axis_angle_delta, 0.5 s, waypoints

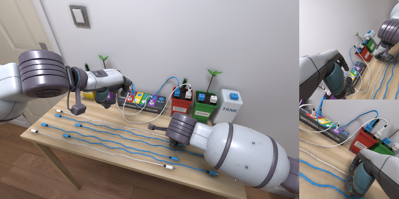R 743 -51 5, 0 0 -100, 100 -8 0, 4, tips 24 40 133, 27 75 135, 9 54 93. L 694 182 240, 34 1 -94, -82 48 -30, 13, tips 24 -35 133, 26 -82 135, 9 -55 92. Base. Camera 334 -27 578, 74 18 -65, 25 -97 2

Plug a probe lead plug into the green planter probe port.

right position: 0.1 0.0 -0.6; rotation: 0.36 -0.86 0.37 0.2; thumb: 0.0 0.1 0.0; index: 0.0 0.1 0.0; middle: -0.1 0.0 0.0
left gripper: 1.3; thumb: 0.0 0.0 0.0; index: 0.0 0.1 0.0; middle: 0.0 0.1 -0.1
base: 0.0 0.0 0.0
